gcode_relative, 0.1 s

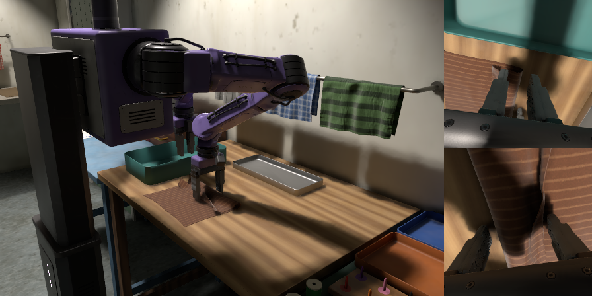R 318 -34 19, -1 0 -100, -100 1 1, 80. L 333 115 112, 0 0 -100, 100 -1 0, 29. Base. Camera -330 -939 536, 58 75 -32, 79 -62 -1

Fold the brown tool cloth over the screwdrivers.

T1 G91 G1 X-0.1 Y0.1 Z-0.8 A0.0 B-0.3 C0.1 S79.8
